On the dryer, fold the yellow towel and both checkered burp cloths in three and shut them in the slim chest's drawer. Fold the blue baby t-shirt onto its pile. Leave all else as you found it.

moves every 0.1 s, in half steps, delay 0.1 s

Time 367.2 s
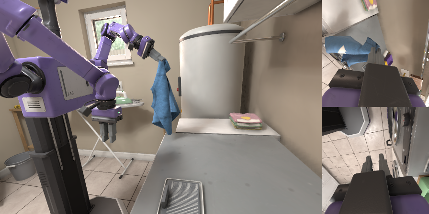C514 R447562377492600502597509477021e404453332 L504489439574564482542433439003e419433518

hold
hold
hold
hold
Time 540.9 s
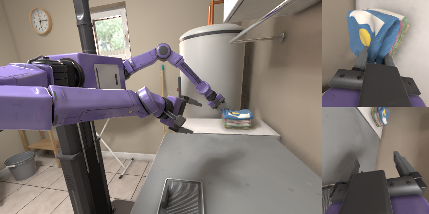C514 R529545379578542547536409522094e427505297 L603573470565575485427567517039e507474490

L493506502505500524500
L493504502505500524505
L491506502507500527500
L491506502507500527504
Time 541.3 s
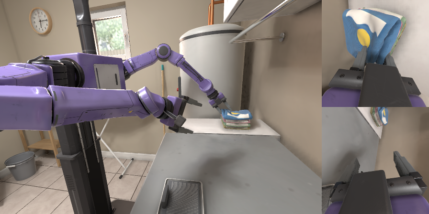C514 R529545379578542547536409522094e427505297 L602573470555583487419556519048e507475490

L491508502507500527500
L491508504507500525509
L489508503506500523500
L489510503505500518510
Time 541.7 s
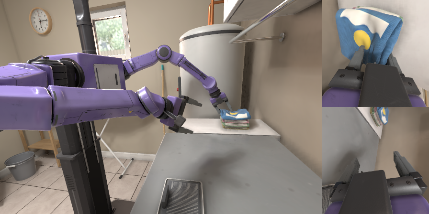C514 R529545379578542547536409522094e427505297 L600574470544589490413546521057e508477488

L486510504502500513500
L484512504503500511510
L484514504
L486514504501500504505
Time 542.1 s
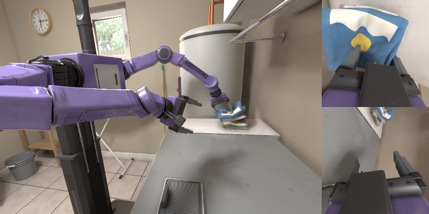C514 R529545379578542547536409522094e427505297 L598575471538592491411539521076e508478488

L489514503501500502500
L493512504
R502500501 L495510503
hold
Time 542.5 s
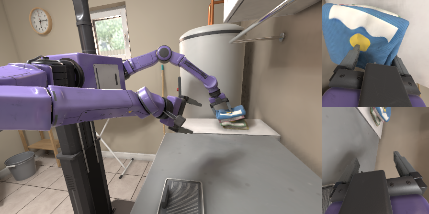C514 R529545379578542547536409522094e427505297 L596576471537592491410538521081e508477488

hold
hold
hold
hold
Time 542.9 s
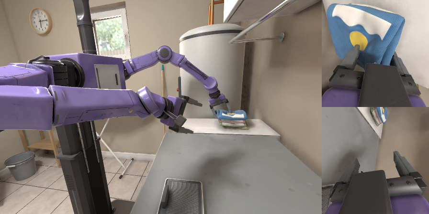C514 R529545379578542547536409522094e427505297 L596577471537592491410538521081e508478488

hold
hold
hold
L500502500499500498500
L498504501498500493503
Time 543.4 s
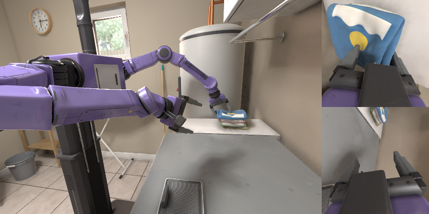C514 R529545379578542547536409522094e427505297 L596577471537592491410538521081e508478488

L498508501496500486500
L499510502495500480500
L502510501494500477500
L504506499495500476497
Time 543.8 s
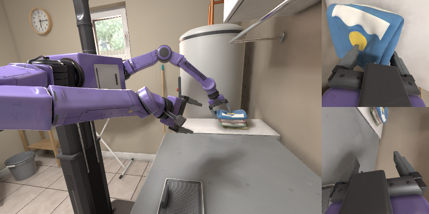C514 R529545379578542547536409522094e427505297 L596578471543589490413545521084e507476489

L507504498494500477500
L509502496495500480500
L514502496
L516500496
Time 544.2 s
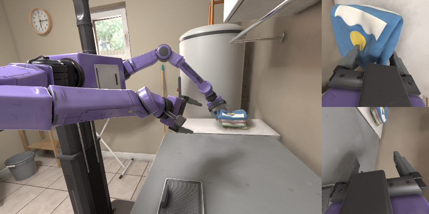C514 R529545379578542547536409522094e427505297 L597578471553584488419555519081e507476490

L518502495
L518500495
L518500495
L520500495
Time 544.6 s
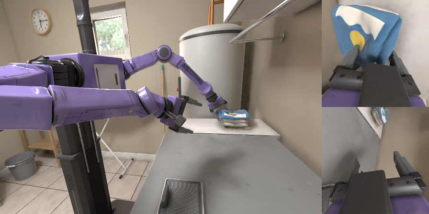C514 R529545379578542547536409522094e427505297 L600579470555583487420556519081e508478489

L518500497
L516500496
hold
hold
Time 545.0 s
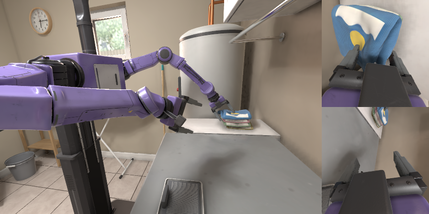C514 R529545379578542547536409522094e427505297 L602579470555583487420556519081e509480489

hold
hold
L502498501498500493503
L502496501496500486506
L498492501493500475500
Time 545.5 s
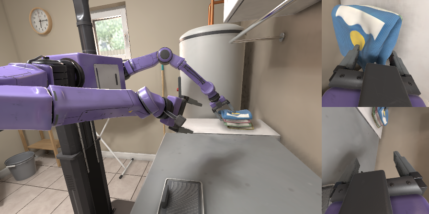C514 R529545379578542547536409522094e427505297 L603578470556582487420557519087e509480489

L491488504491500466500
L482484505492500464500
L473480507493500467500e491472518
L462478510494500477500
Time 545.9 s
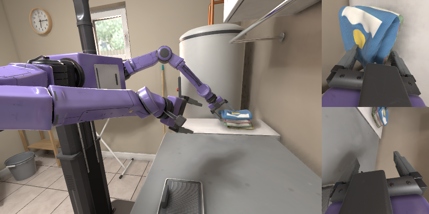C514 R529545379578542547536409522094e427505297 L602577470568571484430570516087e507476491

L451474511498500487500
L449464512504506493500
L452450509514512494500
L459428505523520494500
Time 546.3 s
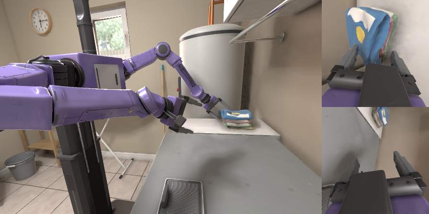C514 R529545379578542547536409522094e427505297 L594572472574565483437576518087e504469493

L466414501529524494496
L478418498531528492500
L487436496533530493496
L498456493533530493500
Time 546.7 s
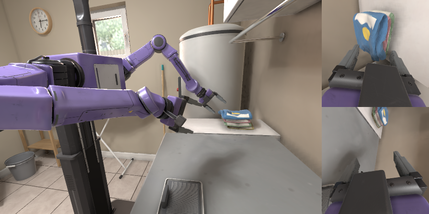C514 R529545379578542547536409522094e427505297 L590561472574565483443574534081e498458491

L504472493533530493497
L513482491533530493500
L517486490534530491500
L522488490534530491500
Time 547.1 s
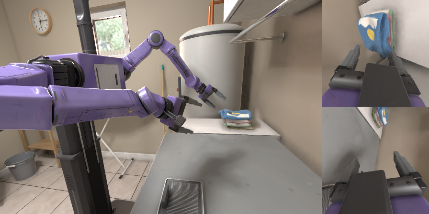C514 R529545379578542547536409522094e427505297 L590556471573566483452568555078e497456488

L524490488534530491495
L527490487534530491500
L529492487534530491500
L531494486533530493500
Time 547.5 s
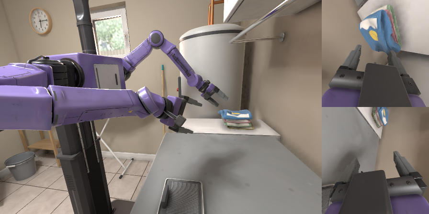C514 R529545379578542547536409522094e427505297 L594555469574565483465559573073e498457484

L531496486533530493495
L533498487534530491500
L533500487534530491500
L535502487534528491500
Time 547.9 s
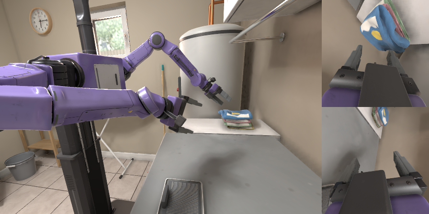C514 R529545379578542547536409522094e427505297 L599554467573566483480546587068e499460483

L537502486534528491496
L540504485534528491500
L542506483534530491500
L545508482532530489500
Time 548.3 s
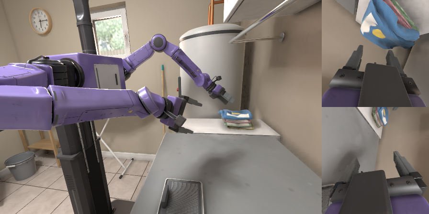C514 R529545379578542546536409522094e427505297 L604555465574566483495530595064e502464482

L547510482532530489497
L549512481532530489500
L549512481532530491500
L544512484529526492500
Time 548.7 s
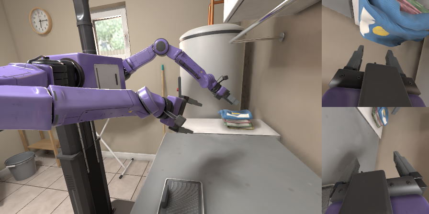C514 R529545379578542546536409522094e427505297 L612557462574565483512513598061e505471483

L536510490523520494500
L524506495514512496500
hold
hold
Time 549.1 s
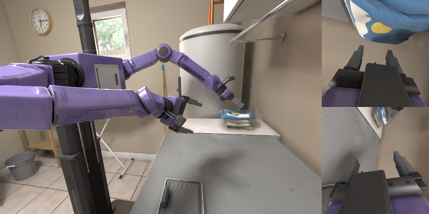C514 R529545379578542546536409522094e427505297 L617558460574565483522501598061e508477488

hold
hold
hold
L512510495
L524520490
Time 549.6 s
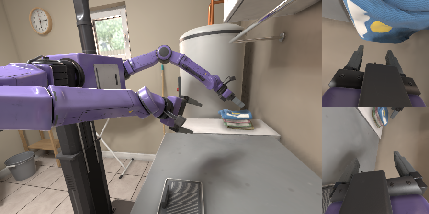C514 R529545379578542547536409522094e427505297 L617558460574564482523500597061e508478488

L535534487
L538544490
L531550494
L519550499
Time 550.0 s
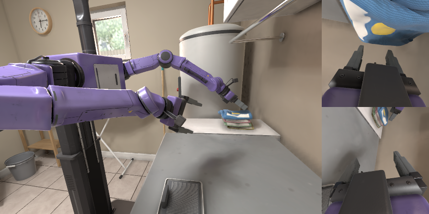C514 R529545379578542547536409522094e427505297 L622563458574565482523500597061e511489490

L508546500
L502540501501500498500
L500534500
L500526500500500500497
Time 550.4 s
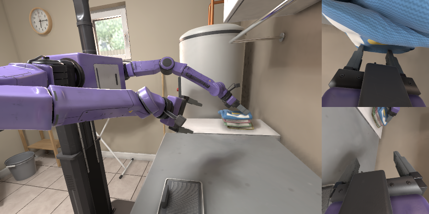C514 R529545379578542547536409522094e427505297 L624570458574564483523500597061e511496488

L502516501500500500496
hold
hold
L500506500
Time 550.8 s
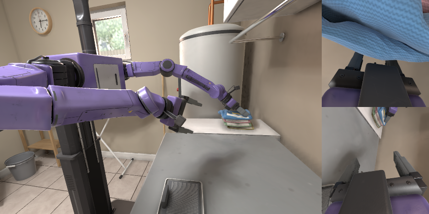C514 R529545379578542547536409522094e427505297 L624572458575564482523500597058e511498488

hold
L500506500500500500503
hold
hold
hold
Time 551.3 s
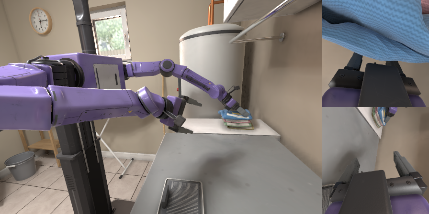C514 R529545379578542547536409522094e427505297 L624572458575564482523500597060e511498488

hold
L500496500
L500484500
L499468502
L499454502502500501497
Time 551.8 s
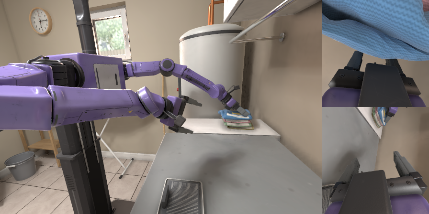C514 R529545379578542547536409522094e427505297 L624570458575564482523500597061e511496488

L493448502501500502500
L485448502
L467452507500500506500
L449458512502500507500
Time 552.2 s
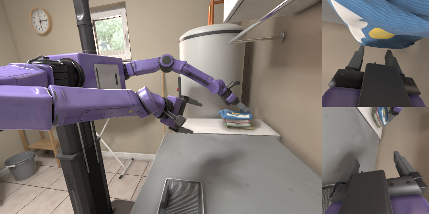C514 R529545379578542547536409522094e427505297 L621562458574565483523500597057e510488490

L441466518502500509500
L441474518502500507503
L456484516
hold
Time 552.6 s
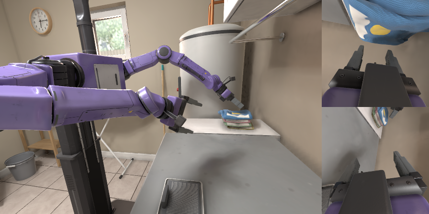C514 R529545379578542547536409522094e427505297 L614558461572567483523500597060e507475490

hold
hold
hold
hold
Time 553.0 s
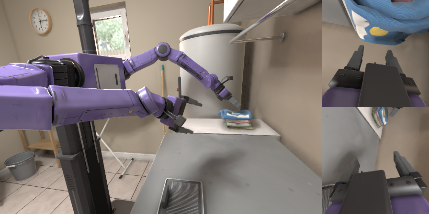C514 R529545379578542547536409522094e427505297 L613558461571568483523500597060e506473489

hold
hold
L486502506500500500504
L469502514499500498512
L445504524499500496500e471446419
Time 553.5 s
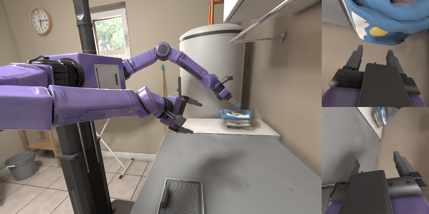C514 R529545379578542547536409522094e427505297 L610559462572568483523500597072e506472488

L429502536498500491508e462444395
L421502544499500489500e459454397
L422502548498498487506
L424508547498498487500
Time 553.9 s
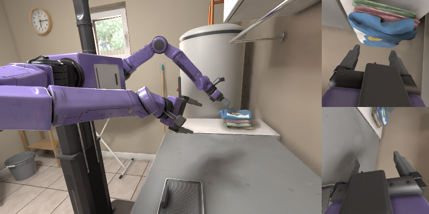C514 R529545379578542547536409522094e427505297 L600559466574565482524500597086e500464473

L425516543498498487504
L426532539496500484500
L428548533497500482504
L438564528497500482500
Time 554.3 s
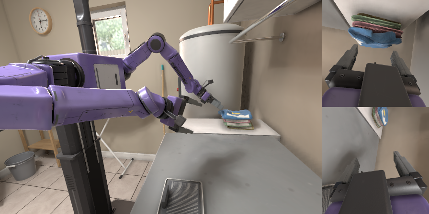C514 R529545379578542547536409522094e427505297 L589563472579558481523500597094e497465463

L452576522497500482500e520568468
L473584513496500484500e528580481
L488590507498500487500e531586492
L500588500497500489500e530588498
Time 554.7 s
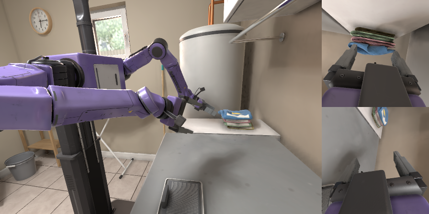C514 R529545379578542547536409522094e427505297 L583575475583551480523500597094e501475459

L509582498499498489500e526584503
L520564495e521568508
L531548494e516552511
L540530491499500498500
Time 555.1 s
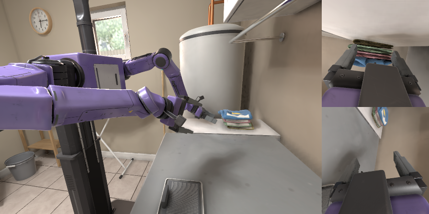C514 R529545379578542547536409522094e427505297 L586586474586547480522500597094e505487460

L547518489
L547510489
L547504489
L543502489
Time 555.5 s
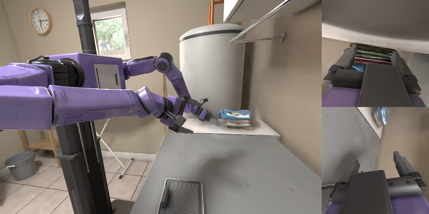C514 R529545379578542547536409522094e427505297 L592588473586547480523500597094e506491462

L540498491
L538498492
L536498492
L533498493
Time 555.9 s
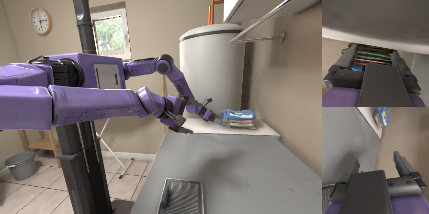C514 R529545379578542547536409522094e427505297 L599588471586547480523500597094e507493464

L531498492
L527500493
L523500494
L518500495
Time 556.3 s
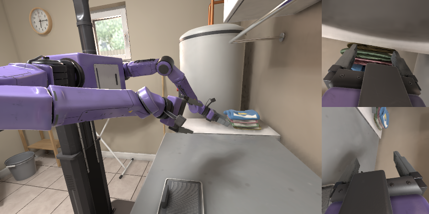C514 R529545379578542547536409522094e427505297 L603588470586547480523500597094e508495465

L514500496
hold
hold
hold
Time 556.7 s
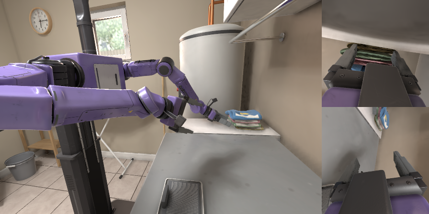C514 R529545379578542547536409522094e427505297 L604588470586547480523500597094e508496465

hold
L491500504
L480498505
L464496510e496478493
L449494512
L437492515
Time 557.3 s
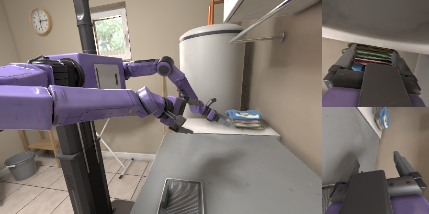C514 R529545379578542547536409522094e427505297 L600587471586547480523500597094e507494464

L431488515501500502500
L427474516501500504500
L423458515502500509500
L418440510503500511500e469414477
